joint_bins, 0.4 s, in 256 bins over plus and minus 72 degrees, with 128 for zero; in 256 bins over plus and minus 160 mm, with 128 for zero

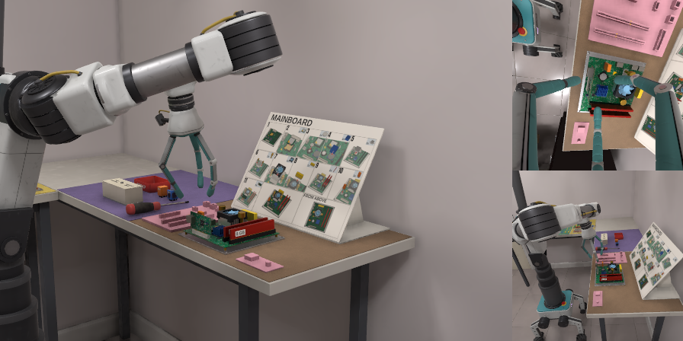R joints 127 51 -115 127 -85 76 -86, 430 -149 126, 19 0 -98, 91 -37 17, 67, tips 0 -40 200, 35 20 200, -34 20 200. Torso joints 271. Base. Camera -541 -1380 510, 67 71 -21, 73 -69 0

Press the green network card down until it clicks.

130 123 133 142 107 128 190 102 128 128 128 128 128 128 128 128 128 128 128 128 128
